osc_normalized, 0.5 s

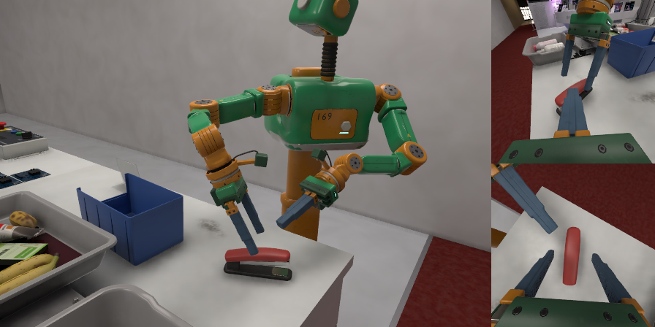R 426 -281 88, 16 41 -90, 94 -34 1, 76. L 399 -215 106, 42 -81 -40, -89 -46 -1, 0. Camera 1065 -416 483, -93 16 -33, 16 99 2

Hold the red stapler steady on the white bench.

[-0.003, 0.012, -0.302, 0.004, 0.004, 0.001, -0.75, 0.199, -0.093, -0.170, 0.001, 0.001, -0.014, 1.00]
